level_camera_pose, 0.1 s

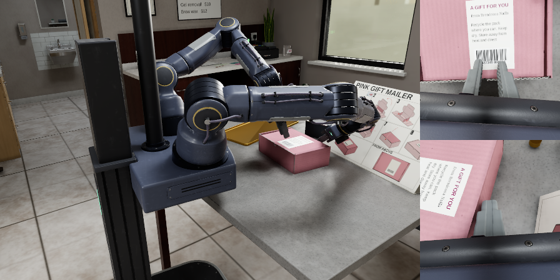R 400 482 1145, -49 67 56, 76 0 65, 0. L 258 423 1102, 35 92 21, 27 11 -96, 20. Base. Camera 545, -1 37 93, 100 4 0
R600620536451567556576500565000 L564606526535592521527511404020 B500500500

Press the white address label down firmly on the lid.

L566609526532594514538501407020
